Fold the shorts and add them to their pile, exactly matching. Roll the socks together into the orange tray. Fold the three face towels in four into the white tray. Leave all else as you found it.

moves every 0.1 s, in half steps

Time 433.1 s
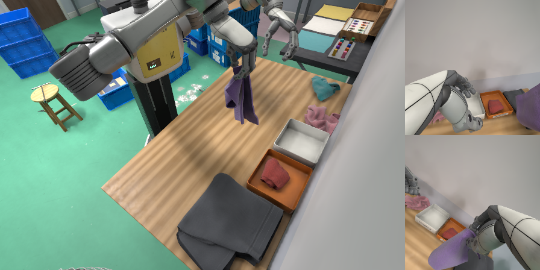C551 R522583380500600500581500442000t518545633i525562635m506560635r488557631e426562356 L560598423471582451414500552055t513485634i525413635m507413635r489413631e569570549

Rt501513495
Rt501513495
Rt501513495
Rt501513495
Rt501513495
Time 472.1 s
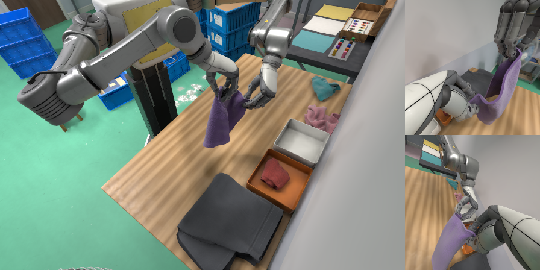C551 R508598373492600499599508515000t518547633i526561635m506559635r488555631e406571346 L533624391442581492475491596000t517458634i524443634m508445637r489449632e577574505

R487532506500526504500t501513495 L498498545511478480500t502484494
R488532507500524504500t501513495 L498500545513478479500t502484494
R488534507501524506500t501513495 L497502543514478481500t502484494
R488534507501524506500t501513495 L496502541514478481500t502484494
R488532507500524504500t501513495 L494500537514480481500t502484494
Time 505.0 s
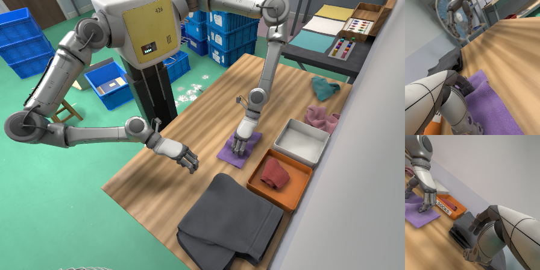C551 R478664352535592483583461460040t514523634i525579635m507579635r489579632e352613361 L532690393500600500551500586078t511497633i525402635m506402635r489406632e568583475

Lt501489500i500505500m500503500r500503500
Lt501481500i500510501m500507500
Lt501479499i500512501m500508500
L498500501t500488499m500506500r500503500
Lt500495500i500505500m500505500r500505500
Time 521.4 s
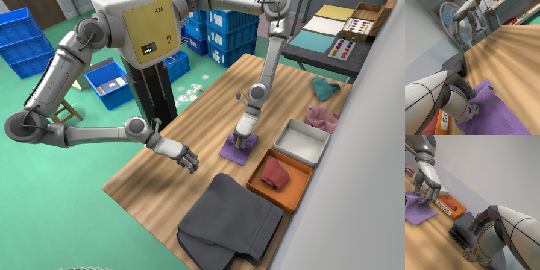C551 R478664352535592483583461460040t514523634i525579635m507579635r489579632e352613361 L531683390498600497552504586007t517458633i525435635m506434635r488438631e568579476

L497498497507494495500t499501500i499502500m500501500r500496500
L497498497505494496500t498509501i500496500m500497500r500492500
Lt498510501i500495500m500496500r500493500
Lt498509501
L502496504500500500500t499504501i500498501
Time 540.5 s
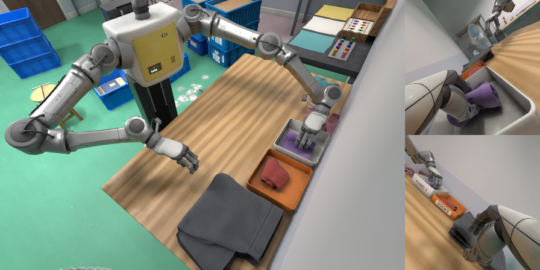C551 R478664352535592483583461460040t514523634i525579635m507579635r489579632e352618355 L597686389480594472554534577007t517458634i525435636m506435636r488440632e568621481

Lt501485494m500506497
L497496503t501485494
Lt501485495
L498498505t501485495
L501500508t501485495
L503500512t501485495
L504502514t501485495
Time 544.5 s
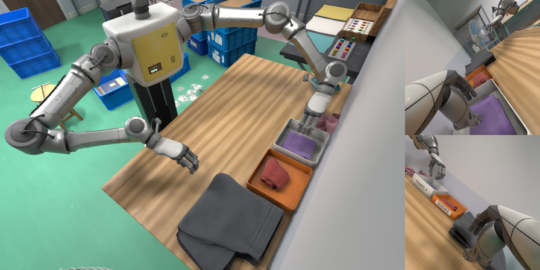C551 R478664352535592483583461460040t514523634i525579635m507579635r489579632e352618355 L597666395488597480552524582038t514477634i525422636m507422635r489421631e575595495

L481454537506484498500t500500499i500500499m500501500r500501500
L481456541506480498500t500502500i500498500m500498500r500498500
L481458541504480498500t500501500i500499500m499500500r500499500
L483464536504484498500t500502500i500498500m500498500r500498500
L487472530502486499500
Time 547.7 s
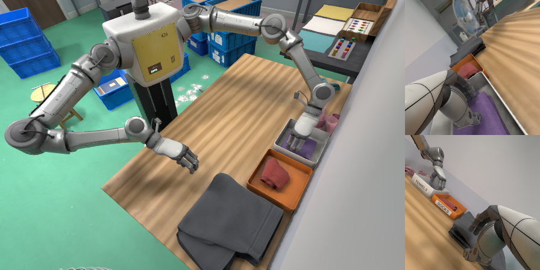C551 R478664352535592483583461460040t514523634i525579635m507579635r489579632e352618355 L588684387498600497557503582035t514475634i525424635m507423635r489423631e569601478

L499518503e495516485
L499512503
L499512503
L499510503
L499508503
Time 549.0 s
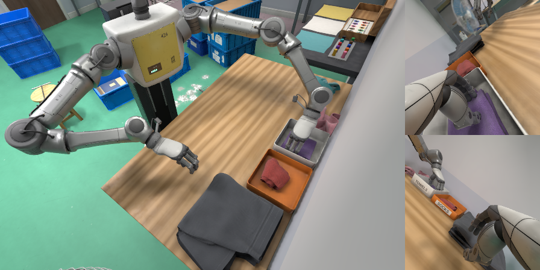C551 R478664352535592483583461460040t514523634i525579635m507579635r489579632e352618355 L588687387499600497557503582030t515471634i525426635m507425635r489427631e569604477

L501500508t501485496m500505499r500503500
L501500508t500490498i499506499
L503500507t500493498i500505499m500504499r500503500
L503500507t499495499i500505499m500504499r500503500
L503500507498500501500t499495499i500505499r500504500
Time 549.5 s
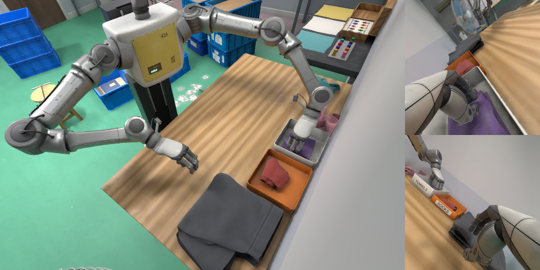C551 R478664352535592483583461460040t514523634i525579635m507579635r489579632e352618355 L589687388499600497557503582010t517458631i524433634m507430634r489431632e569604478

L501500508t499495499m500503500
L501500508499500503500t499495499i500505499m500503500r500503500
L503498507t499494499i499506499m500503500
L503500507498500501500t499494498m500504499r500503500
Lt500493498i499507499
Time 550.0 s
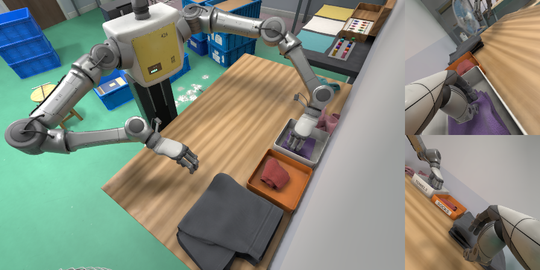C551 R478664352535592483583461460040t514523634i525579635m507579635r489579632e352618355 L590687390497600496557505582007t518457632i524434634m507433634r489434632e570604479

Lt500493497i500507498m500504499r500503499
Lt500493498
Lt500492498i499507498m500504500r500503500
Lt500492497i499507498r500502500
Lt500491497r500502500
Lt500491497i499508498m499505499r500502499
Lt500491497
Lt500490497r500502500
Lt500489496i499508497r500502500
Lt500489496m500505498r500502500
Lt500489496i500509497
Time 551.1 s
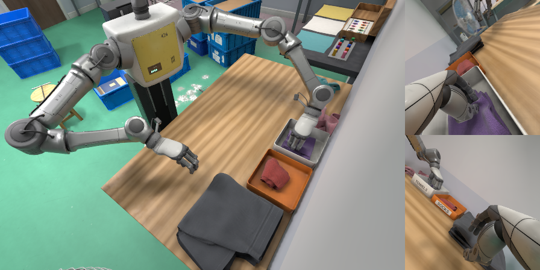C551 R478664352535592483583461460040t514523634i525579635m507579635r489579632e352618355 L590687390497600495557505582004t517457632i525437635m506436635r489439632e570604480

Lt500489496
Lt500489496
Lt500489496
Lt500489496r500502500
L499496503t501489496
L499490503t501489496
L499484503t501489496
L498478501t501489496
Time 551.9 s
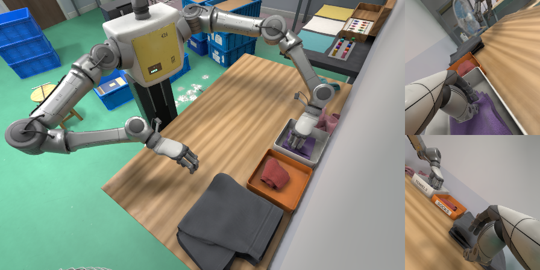C551 R478664352535592483583461460040t514523634i525579635m507579635r489579632e352618355 L590685390497600495557505582003t517457632i525438635m506437635r489441632e570603480

L498472501t501489496
L497468503t501489496
L497464503t501489496
L499462503t501489496
L498462501t501489496
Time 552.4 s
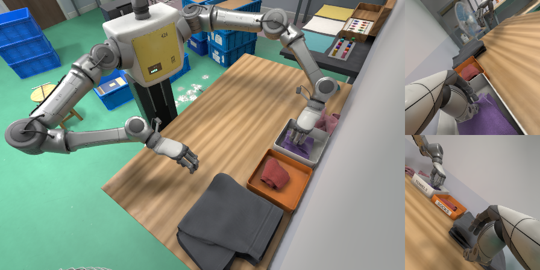C551 R478664352535592483583461460040t514523634i525579635m507579635r489579632e352618355 L590678390497600495557505582003t517457632i525438635m506437635r489441632e571597482

L498462501t501489496
L499460503t501489496
L497454503t501489496
L494448502t501489496
L492442501501498502500t501489496
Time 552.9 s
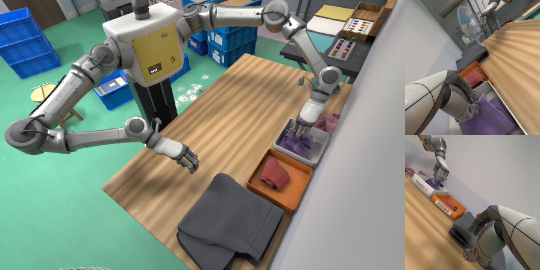C551 R478664352535592483583461460040t514523634i525579635m507579635r489579632e352618355 L589666390497600495557505582003t518457632i525438635m506437635r489441632e571590483

L492438501t501489496
L490440502500496500500t501489496
L492448501t501489496
L494456501500498500500t501489496
L494472501t501489496
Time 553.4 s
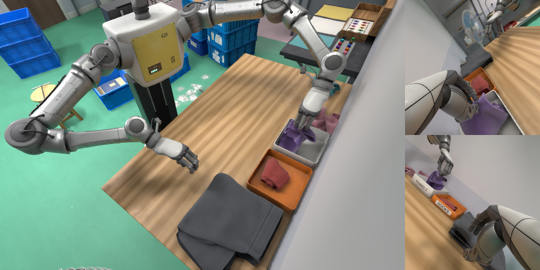C551 R478664352535592483583461460040t514523634i525579635m507579635r489579632e352618355 L588654389497600495555505583003t518457632i525438635m506437635r489441632e570581486

L496486502t501489496
Lt501489496
Lt501489496
Lt501489496
Lt501489496
Lt501489496
L499496503t501489496
L497484503500498500500t501489496
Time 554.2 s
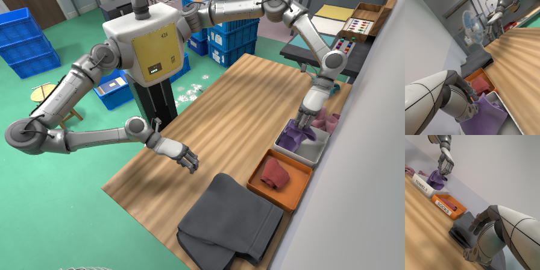C551 R478664352535592483583461460040t514523634i525579635m507579635r489579632e352618355 L588652389497600496555505583003t518457632i525438635m506437635r489441632e570580486

L493466505500496500500t501489496
L490448507t501489496e493466505
L490440507500496500500t501489496e492462506
L490444507t501489496e491466504
L492456506500498500500t501489496
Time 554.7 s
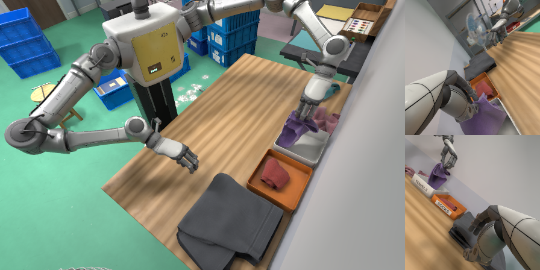C551 R478664352535592483583461460040t514523634i525579635m507579635r489579632e352618355 L585639390497600495553505585003t518456632i525438635m506437635r489441632e569571489

L495472504500498500500t501489496
Lt501489496
Lt501489496
Lt501489496
Lt501489496
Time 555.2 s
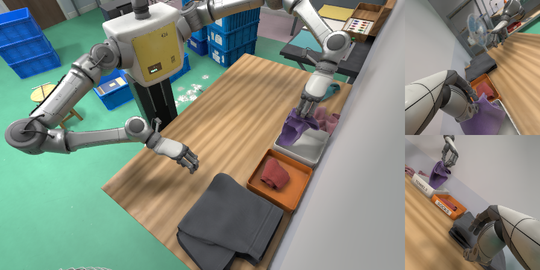C551 R478664352535592483583461460040t514523634i525579635m507579635r489579632e352618355 L585637390497600496552505585002t518456632i525438635m506437635r489441632e568569489

Lt501489496
R499496503 L499496503t501489496
R499488503e504492498 L499488503t501489496e499498494
R499476503e504480498 L499474503t501489496e499484494
R499462503e504466498 L499460503t501489496e499470494
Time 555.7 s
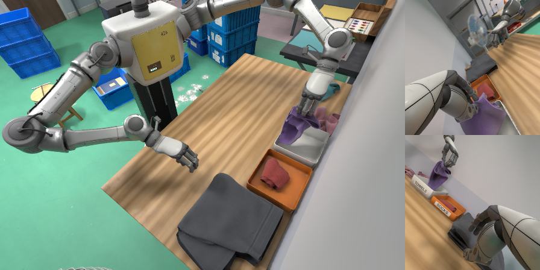C551 R478662352535592483583461460040t514523634i525579635m507579635r489579632e352616355 L585635390497600496552505585002t518456632i525438635m506437635r489441632e568567489

R499452503e504456498 L499450503t501489496e499462494
R499442503e504448498 L499442503t501489496e499456494
R498442501e504450498 L499444503t501489496e499454492
R500450500e504454498 L497450503t501489496e499458492
R501456502e506458498 L497456503t501489496e499462492
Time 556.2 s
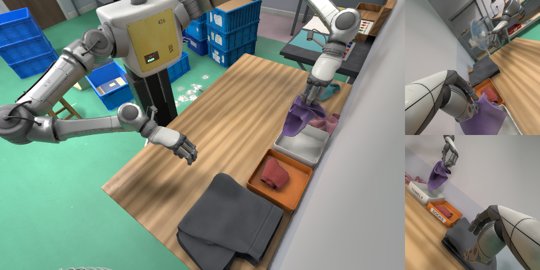C551 R478648352535592483583461460040t514523634i525579635m507579635r489579632e352603355 L585620390497600495552505585002t518456632i525438635m506437635r489441632e568554489

R499456503e506460498 L499456503t501489496m500504498e499464494
R499454503e504460498 L499456503t501489496e499464492
R499458503e504462498 L499458503t501489496e501466493
R499458503e504460498 L499458503t501489496m500504499e500464491
R499454503e504456498 L499454503t501489496e500460491
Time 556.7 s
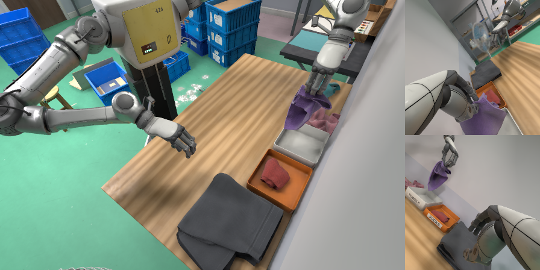C551 R478637352535592483583461460040t514523634i525579635m507579635r489579632e352592355 L585610390497600496552505585002t518456632i525438635m506437635r489441632e568544490

R498450501e504454498 L498450501t501489496e499458492
R498452501e504456498 L497450503t501488496i498508497r500501500e499460494
R499460503e504462498 L497458503t501488496e499464494
R499470503e506472499 L499470503t501488496m500504498e501472493
Lt501488495i499509497e500488491
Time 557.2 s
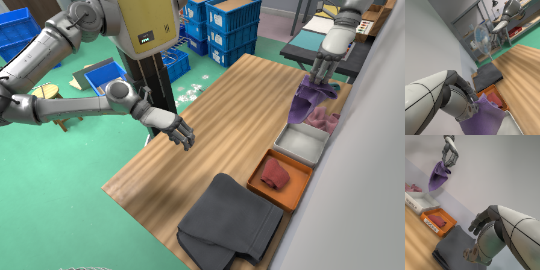C551 R478627352535592483583461460040t514523634i525579635m507579635r489579632e352581355 L585600390497600495552505585002t518456633i525437635m507438635r489442632e568532489

Lt501488495
L499500503t501488495
Lt501488495
Lt501488495
Lt501488495
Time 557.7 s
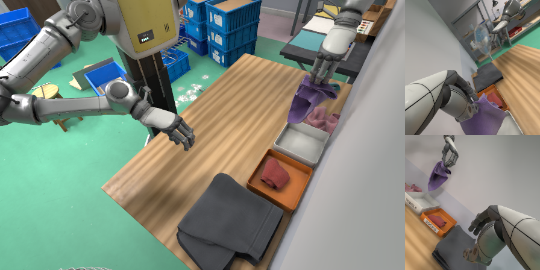C551 R478627352535592483583461460040t514523634i525579635m507579635r489579632e352581355 L585600390497600496552505585002t518456633i525438635m507438635r489442632e568532489

Lt501488496
Lt501488496
Lt501488496
Lt501488495m500504498
Lt501488495r500501500
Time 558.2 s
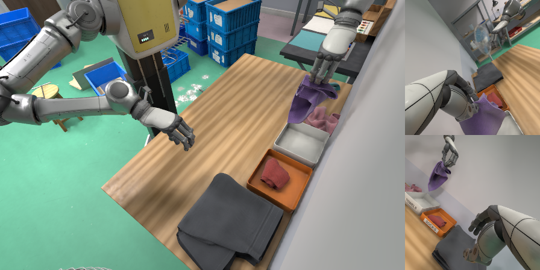C551 R478627352535592483583461460040t514523634i525579635m507579635r489579632e352581355 L585600390497600496552505585002t518456633i525438635m507438635r489442632e568532489

Lt501488495
Lt501488495
Lt501488495
Lt501488495
Lt501488496
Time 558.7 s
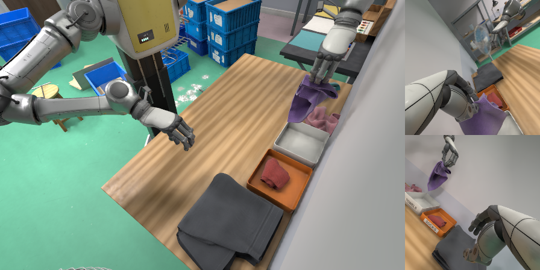C551 R478627352535592483583461460040t514523634i525579635m507579635r489579632e352581355 L585600390497600495552505585002t518456633i525438635m507438635r489443632e568532489

Lt501488496
Lt501488496
Lt501488495
Lt501488495
Lt501488495
Lt501488495
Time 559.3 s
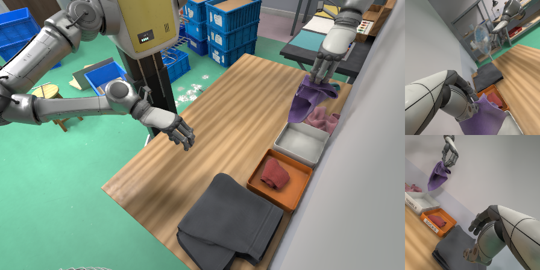C551 R478627352535592483583461460040t514523634i525579635m507579635r489579632e352581355 L585600390497600496552505585002t518456633i525438635m507438635r489443632e568532489

Lt501488495
Lt501488495
Lt501488495
R502498504502500499500 L488502497494496502500t501488496
R502496504504500498500 L469508489485492506500t501488496
R502496506507500497500r500501500 L458512483481488511500t501488496
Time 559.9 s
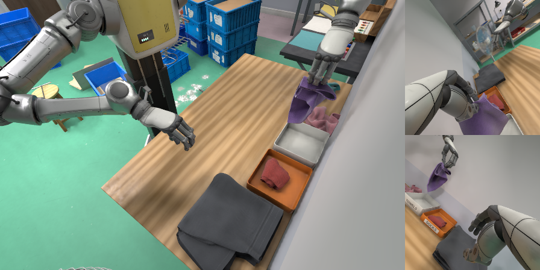C551 R478627352536592485583461460040t514523634i525579635m507579635r489579632e352581355 L583601389496600491549510586002t518456633i525438635m507438635r489443632e569532492

R503496507510502498500 L454510485479486511500t501488495
R505498507512502497500m500501500 L454504485481484512500t501488495
R507498506513502494500 L456500489481484512500t501488495i498509497
R505500507515502494500t500499500i500501500 L456496493483484512500t501488495
R505498507515502495500 L457494497485484511500t501488496
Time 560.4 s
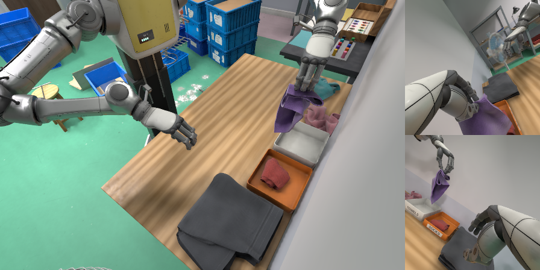C551 R480627353538592493581463455041t514522634i525579635m507580635r489580632e352582355 L572602384489596476537527589001t518456633i525438635m507438635r489443632e573537500

R508496508515502495500 L457490501487482510500t501488496
R508496508517502493500 L459490505488482512500t501488496m499504499
R508498508518502492500m500501500r500501500 L460486509488482512500t501488496m499505499
R508500508519502494500 L461486510490482511500t501488495
R508500509519502494500t500499500i500501500 L461484515492482508500t501488495i498510497m500505498r500501500
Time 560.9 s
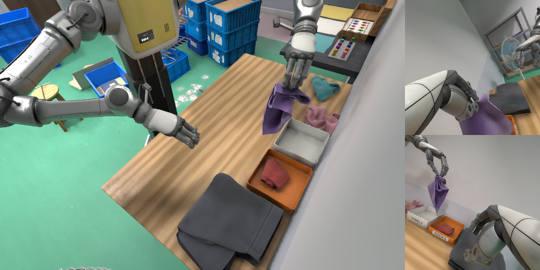C551 R482626355543590508578467447042t514522634i525580635m507580635r489581632e352583355 L561599384485591462517540590001t518455633i525438635m506439635r489443632e575541509

R508498509519502494500 L462484518494482507500t501488495
R508498508521502493500 L472480510494480507500t501488496
R508498508521502493500 L486476493495478509500t501487495
R508500509521502493500t500499500m500501500r500501500 L497474482497476508500t501487495
R510500509521504493500 L501474482498476505500t501487495i498510496m500505498
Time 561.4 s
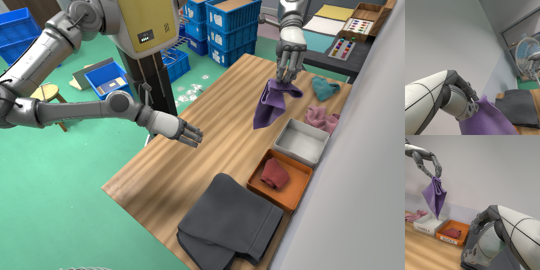C551 R485626358548585522576472441044t514521634i525581635m507581635r489581632e353585356 L555595384486589456499544590001t518456633i525439635m506439635r489444632e575539512

R510500509521504493500i500501500 L499476487500476504500t501487495
R508498509521502493500 L499480492502476504500t501487495
R507498510521502493500 L498484496504476505500t501487495
R508498509520502491500 L497486499504478505500t501487495
R508500509520504491500t500499500r500501500 L496488502506478504500t501487495
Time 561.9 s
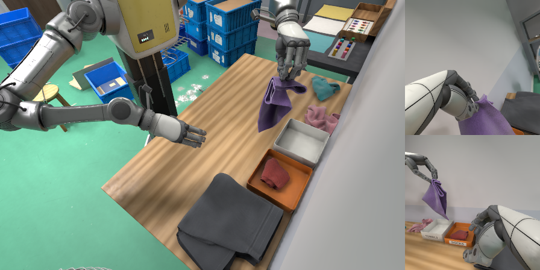C551 R488626360554575538573480434045t514520634i525582635m507582635r489582632e353589356 L555590381492589455476542588000t518456633i525439635m507440635r489444632e572532509

R508500509521504493500 L498492505508478503500t501487495
R508500509521502493500m500501500 L496494511510478502500t501487495
R508500509519502494500 L494496516510478502500t501487495
R508500509517502495500i500501500e508510499 L493498518512480503500t501487495
R508500509517502495500e508510499 L492502523514482503500t501487495
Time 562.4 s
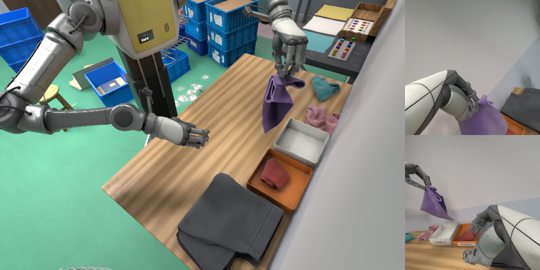C551 R490626363559564549570489430046t513520634i525582635m507582635r489583632e354593357 L555589383496592462458534585000t518456633i525439635m507440635r489444632e568522506

R508500509517502495500t500499500r500501500e509512500 L491502526515482500500t501487495
R506500508515502495500e507514501 L489504529515482500500t501487495
R506500508513502494500m500501500e505514502 L487504532517482499500t501487495
R506500508513502494500e507514501 L489506535519482498500t501487495
R506498508513502494500t500499500i500501500e508516503 L488504538519484498500t501486495r500501500
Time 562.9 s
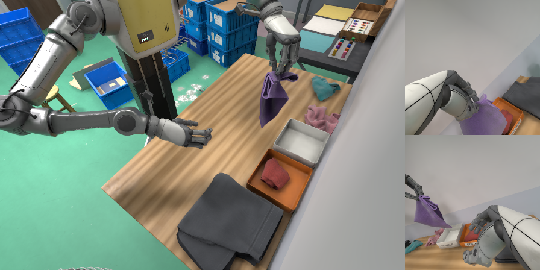C551 R493626364563554556569496427048t513519634i525582635m507583636r489584632e355596358 L553591391501597475445522581000t518456633i525439635m507440635r489444632e562512503

R505498507512502497500 L485506541521486498500t501486495e481474486
R502498506508502499500r500501500 L487506545523486497500t501486495e482476488
R502500506507500497500 L486506548523486497500t501486495
R502500506 L488504538518490497500t501486495
R502498504502500499500 L493500520t501486495
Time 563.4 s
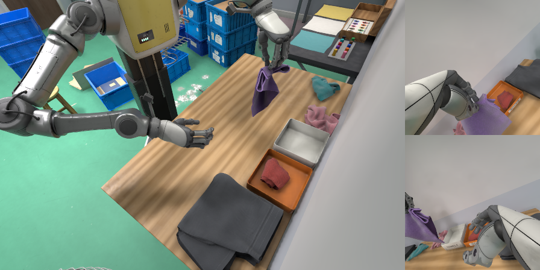C551 R494626365565547560568500427049t513518634i525583635m507583636r489584631e355599359 L549593402505600492436509576000t518456633i525439635m507440635r489445632e557505502

Lt501486495
Lt501486495
Lt501486495
Lt501486495i498510497
Lt501486495
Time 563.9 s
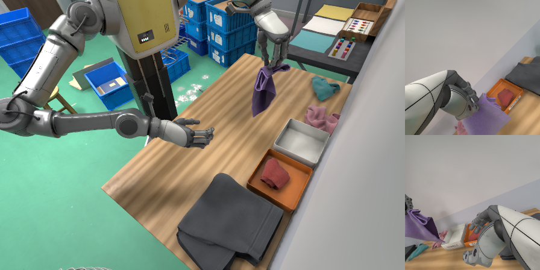C551 R494626365565547560568500427049t513518634i525583635m507583636r489584631e355599358 L549593403505600494436508576000t518456634i525439635m507440635r489445632e557504502

Lt501486494i498511496m499505498
Lt501485494r500501500
Lt501485494
Lt501485494m500505498
Lt501485494
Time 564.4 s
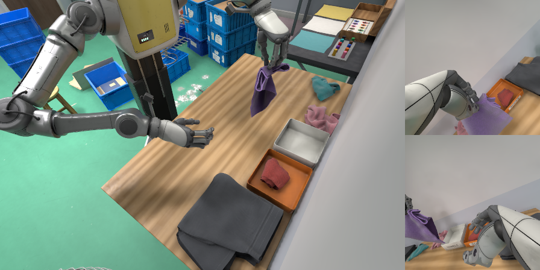C551 R494626365565547560568500427049t513518634i525583635m507583636r489584631e355599358 L549593402505600494436508576000t517456634i525439635m506441635r489446632e557504501

Lt501485494
Lt501485494
Lt501485494
Lt501485494
Lt501485494
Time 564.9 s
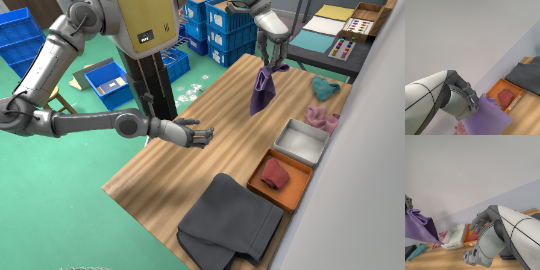C551 R494626365565547560568500427049t513518634i525583635m507583636r489584631e355599358 L549593403505600494436508576000t517456634i525439635m506441635r489446632e557504501

Lt501485494
Lt501485494
Lt501485494
Lt501485494
Lt501485494
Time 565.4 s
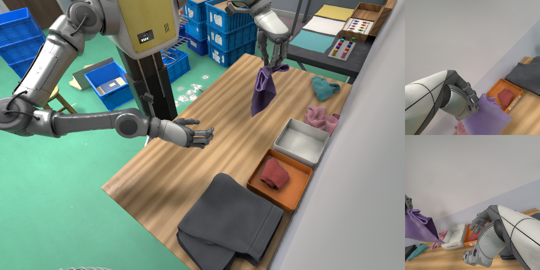C551 R494626365565547560568500427049t513518634i525583635m507583636r489584631e355599358 L549593403505600494436508576000t517456634i525439635m506441635r489446632e557504501

Lt501485494
Lt501485494
Lt501485494
Lt501485494
Lt501485494
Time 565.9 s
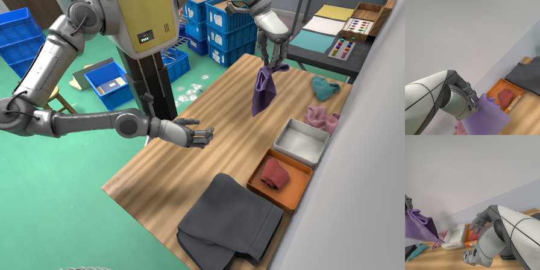C551 R494626365565547560568500427049t513518634i525583635m507583636r489584631e355599358 L549593403505600494436508576000t517456634i525439635m506441635r489446632e557504501

Lt501485494
Lt501485494
Lt501485494
R505500507r500499500 Lt501485494
R517506510503498497500 Lt501485494
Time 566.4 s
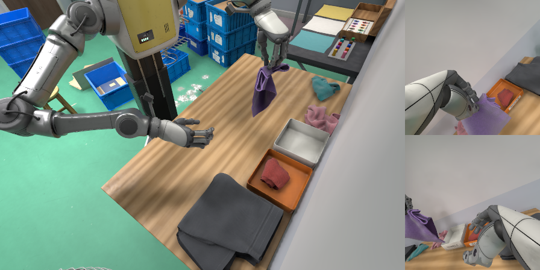C551 R494626365565547560568500427049t513518634i525583635m507583636r489584631e356599358 L549593403505600494436508576000t517456634i525439635m506441635r489446632e557504501

R531510515507496495500t500501500i500499500m500499500 Lt501485494
R540514517508494492500r500499500 Lt501485494
R548516521508492492500r500499500 Lt501485494
R554520525509490490500t500506500i500497500m500498500r500499500 Lt501485494
R558520527510490489500t500501500i500499500r500499500 Lt501485494
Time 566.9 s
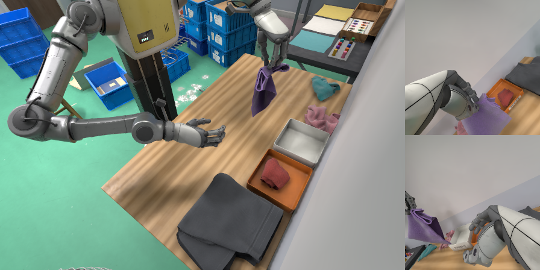C551 R505630370563538567573500431046t514520634i525582635m507582635r489583632e366606358 L549593402506600494436508576000t517456634i525439635m506441635r489446632e557504501

R560522528513492490500t500503500i500498500r500499500 Lt501485494
R563522529511492491500t500499500m500499500r500498500 Lt501485494
R564520531510490489500 Lt501485494
R562520532510490489500t500501500r500498500 Lt501485494
R557518532509492492500t500501500m500499500 Lt501485494
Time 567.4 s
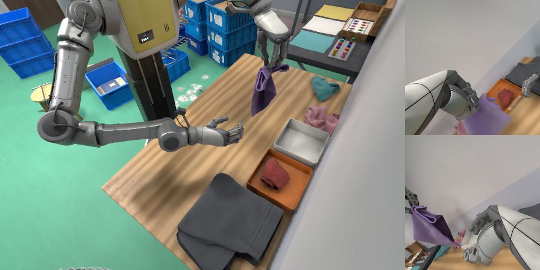C551 R521635378560525576579500438043t514521634i525580635m507580635r489581632e384612357 L549593403506600494436508576000t517456634i525439635m506441635r489446632e557504501

R551516532508494494500r500499500 Lt501485494
R546514535507494495500t500506499i500496499m500498499 Lt501485494
R541510535507494495500t500501500i500501500m500499500r500499500 Lt501485494
R537506536505496496500t500505500i500498500m500498500 Lt501485494
R535506540503496497500t500499500i500501500m500500501r500499500 Lt501485494
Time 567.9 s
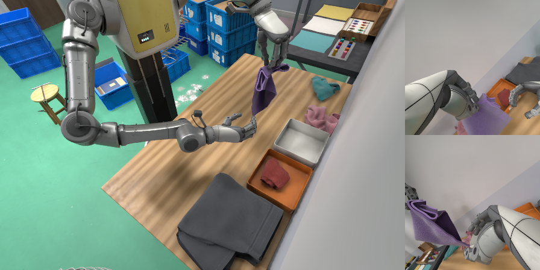C551 R533639387556516581582500443038t514525634i525579635m507578635r489579632e398616359 L550593403506600494436508576000t517456634i525439635m506441635r489446632e557504502

R533506540504496498500t500502500i500499500m500499500 Lt501485494
R532504539504496498500t500498500i500499500r500499500 Lt501485494
R529504537 Lt501485494
R526502535501498497500t500499500m500499500r500499500 Lt501485494
R519500529501498497500t500504500 Lt501485494
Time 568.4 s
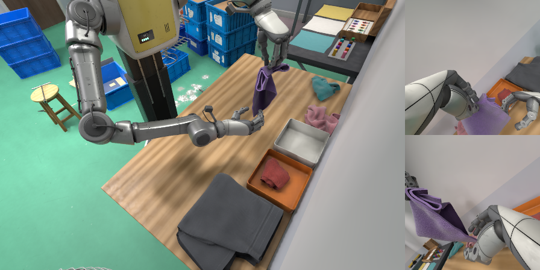C551 R541640395554514583584500445037t514525634i525577635m507578635r489578631e407621364 L550593403505600494436508576000t517456634i525439635m506441635r489446632e557504502

R512500519502498499500t500500501 Lt501485494
R504500509t500499500i500499500 Lt501485494
Lt501485494
Lt501485494
Lt501485494
Lt501485494
